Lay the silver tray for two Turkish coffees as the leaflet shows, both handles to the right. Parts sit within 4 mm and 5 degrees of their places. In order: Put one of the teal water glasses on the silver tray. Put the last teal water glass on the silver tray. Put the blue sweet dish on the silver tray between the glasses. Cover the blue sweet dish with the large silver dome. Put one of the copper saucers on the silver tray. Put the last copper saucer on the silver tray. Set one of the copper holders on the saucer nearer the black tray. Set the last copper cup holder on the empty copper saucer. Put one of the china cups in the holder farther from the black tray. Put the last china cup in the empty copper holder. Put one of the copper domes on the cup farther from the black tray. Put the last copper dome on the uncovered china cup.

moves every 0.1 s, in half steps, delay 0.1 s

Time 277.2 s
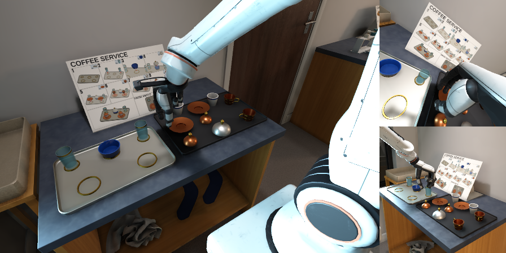C539 R482609399500600500459500591027t522542676i534590677m509591677r486557593l470556584e558490305

R546498513500482500500t500504499i500498500m500498499r500500499l501500500
R543498512500484500500t501507499i499496500m500496499r500501497l501501497
R541500510500484498500t500498501i500501501m500501501r499500501l500500501
R541500510500484498500t500496501m500502501
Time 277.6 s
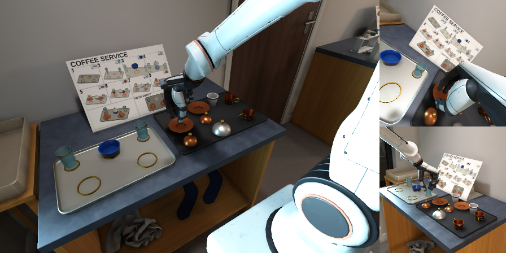C539 R491609401500600500447500585019t522547675i533588678m509588677r486557591l470556582e561490302

R541500510500484500500i501503500r500500503
R541500512500484500500
R543500512500484500500
R543500510500482500500
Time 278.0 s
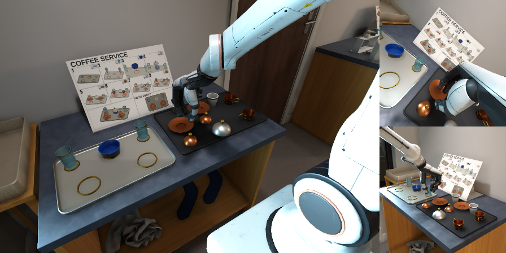C539 R499609403500600500438500579027t521542676i534591678m509591678r486557594l469555585e562490302

R545500510500480500500
R554500514500478498500
R564500518500474498500
R574502518500470500500
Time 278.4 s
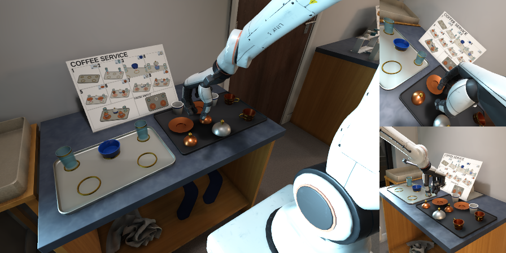C539 R511609407500600500425500566027t522542676i534591678m509591678r486557594l469555585e562490304

R581504521498466500500
R583506522498466498500
R576508520498474498500
R561512513498482498500
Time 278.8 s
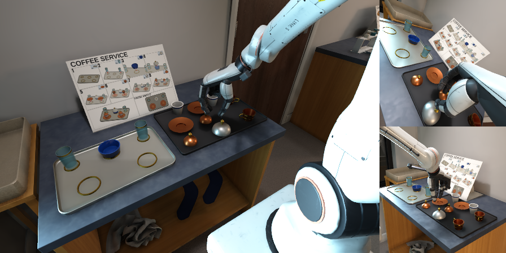C539 R528610411499600500412499547027t522542676i534591678m509591678r486557594l469555585e564491313

R541514510498490498500
R520510504
R508504501
hold
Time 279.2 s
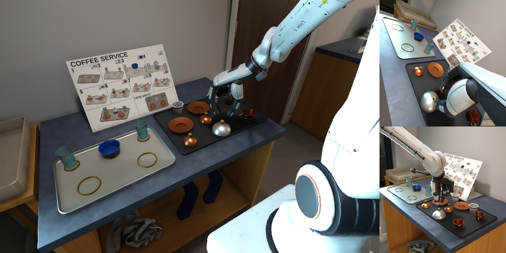C539 R533612413500600500410500543027t522542676i534591678m509591678r486557594l469555585e565492317

hold
R500502498
R500512498
R500526498
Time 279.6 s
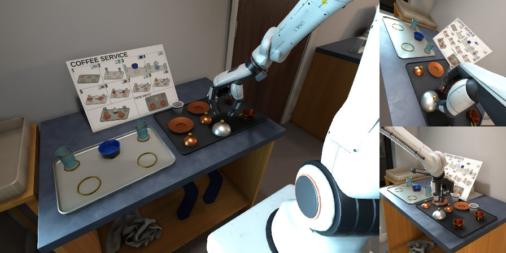C539 R533614413500600500410500544027t522542676i534591678m509591678r486557594l469555585e565492317

R500534498
R500536500
R502530500
R502522498t500502500i500499500m500498500
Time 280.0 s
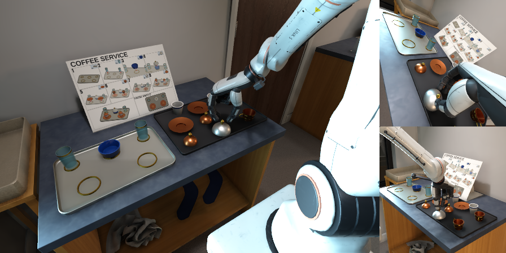C539 R533621413500600499410501543027t522542676i534591678m509591678r486557594l469555585e565493321

R500514498t500505500i500496500m500495500
R500510498
Rt500504500i500496500m500495500
Rt500503500i500496500m500495500
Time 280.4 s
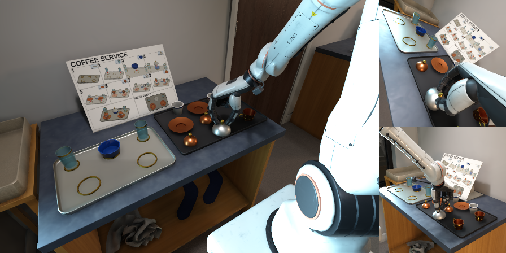C539 R533624413500600500410500544018t522547676i534587678m509586678r486557594l469555585e565494324

Rt500503500i500496500m500495500
Rt500503500i500496500m500495500
Rt499503500i500496500m500495500
Rt499503500i500496500m500495500
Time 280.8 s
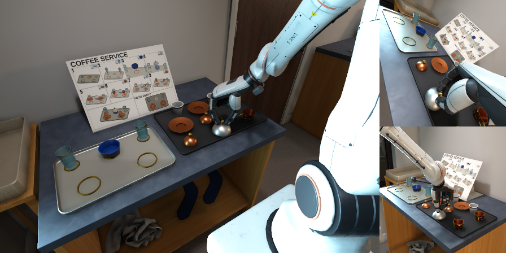C539 R534624413500600500410500544009t522550676i534582678m509580678r486557594l469555585e565494324

Rt500504500i500496500m500500499
Rt500499500i500496500m500501499
R500496498i499495500m500501500
R498482498t500505498i499498499m500496499r500500499l501500499
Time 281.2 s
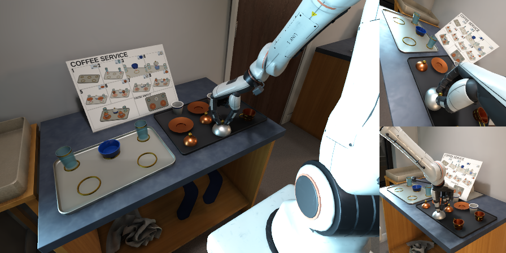C539 R533624413500600500410500544006t521551677i534578678m509579677r486557594l469555585e565494324

R495464495t501511497i499497498m500494498r500500496l501501496
R477442483i499499499
R455432471t501510498i499498499m499494498r500500496l501501496
R430440459t500511497i499497499m499493497r500500496l501501496
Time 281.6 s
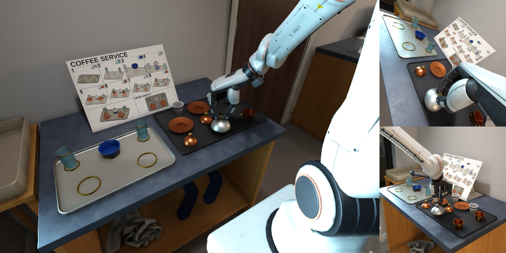C539 R528613410500600500410500544003t522553676i533577678m509579678r486557590l470556581e564491314

R413458451t500512496i499495498m499492496r500500496
R406476450t500513496m500491496r500501496l500501497
R403486451r500501496l500501497
R399494455r499501496l500501497
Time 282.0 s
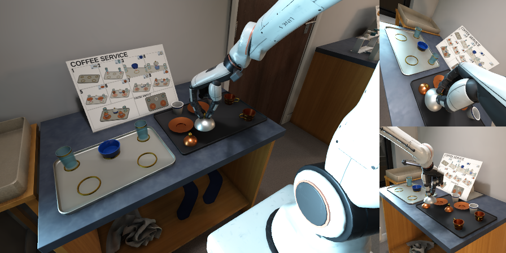C539 R509607399501600500410501544002t522554676i533577677m509579678r486558584l470558576e563490303

R396498456r499501496l500501497
R397500462501500504500
R396498466t499512496r500502498l500501498
R394498468
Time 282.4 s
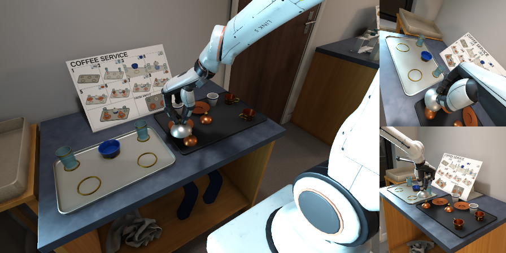C539 R486607391501600500410501544002t522554676i533577677m509579678r486559580l469559573e561490303

R391498472
R392498478r499502499
R392500480
R391500484
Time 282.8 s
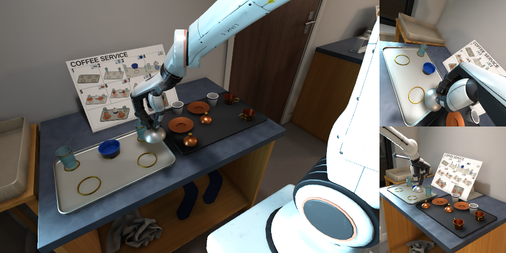C539 R463607385501600500410501544002t522554676i533577677m509579678r485561579l469560572e554491308

R388498487
R390500492
R395502495
R409504497
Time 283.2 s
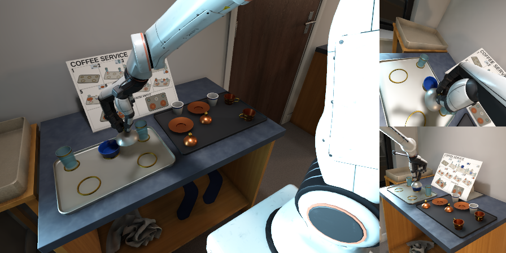C539 R439607383502600500410501544002t522554676i533577677m509579678r485561579l469560572e542494316

R425506500
R449510503
R469512502t498512496i499497499m499490495
R487508502
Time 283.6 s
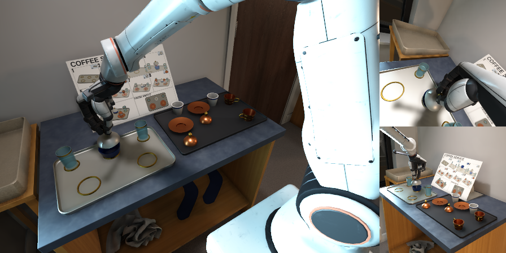C539 R427609383501600500410501544002t522554676i533577677m509579678r485561579l469560572e535498319

hold
hold
hold
hold
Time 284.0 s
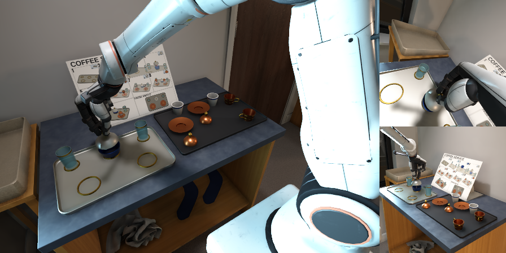C539 R426610383500600500410500544002t522554676i533577677m509578678r485561579l469560572e533498320

hold
R504496501
R506496501
hold
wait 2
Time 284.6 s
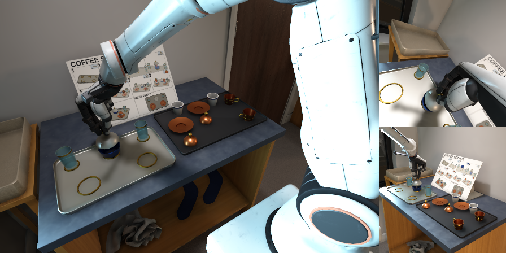C539 R426610383500600500410500544002t522554676i533577677m509578678r485561579l469560572e534498320

R502508500
R502516500
R502522500
R502522498
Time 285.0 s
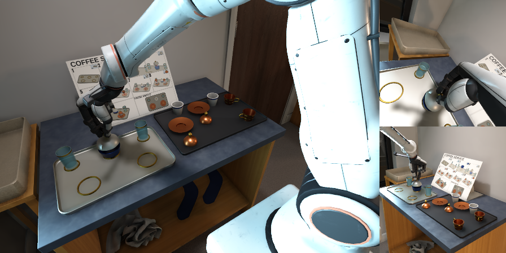C539 R426613383500600500410500544002t522554676i533577677m509578678r485561579l469560572e533499320

R502520498
R502514498
R504508499t497512496i500498499
R504504499
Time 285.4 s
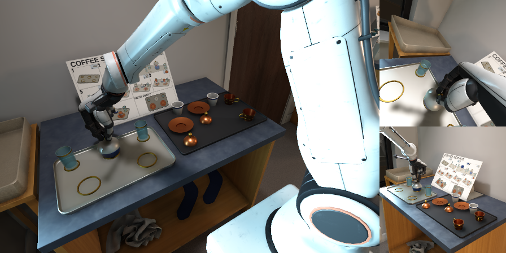C539 R426617383500600500410500544002t522554676i533577677m509578678r485561579l469560572e531500322

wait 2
Rt498506498i500499500m500495498
Rt501500500i499500500m500499500
Rt500499500i500501500m500501500
Rt500499500i500502500m500502500
Rt500498500i500503500m500503500
Rt500498500i500503500m500503500
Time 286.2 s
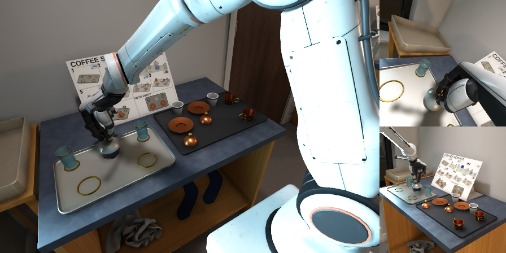C539 R426617383500600500410500544006t522552676i534579677m509580678r485561579l469560572e531500322

Rt500493500i500509500m500509500r500497504l501497503
Rr501496505l500498504
Ri500506501m500505500r500498509l501497508
Rr500499506l500500505
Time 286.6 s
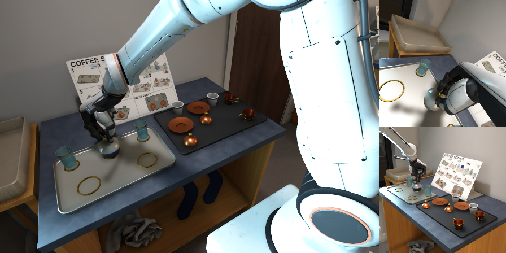C539 R426617383500600500410500544020t521546676i534587677m509588678r486558583l469557575e531500322

R502488500l501500503
R502470500r500500503l501500502
R519456510r500500503l501500502
R547450523500502500500r500500503l500500502
